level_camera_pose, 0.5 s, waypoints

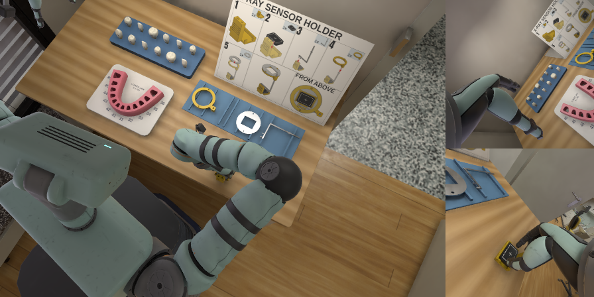R 5 928 222, 1 100 -1, 92 -1 -40, 16, tips 13 19 105, 12 59 106, 5 36 62. L -409 612 552, 0 100 0, -65 0 -76, 81, tips 13 10 103, 18 -89 104, 3 -90 105. Base. Camera 961, 0 95 31, 100 0 0
R501732306501600499592499460016t500500500i500500500m500500500 L398653388500600500435500424081t500500500i500500500m500500500 B500500500

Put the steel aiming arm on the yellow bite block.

R509722310501600501598499478008t500504499i501492499m500500501
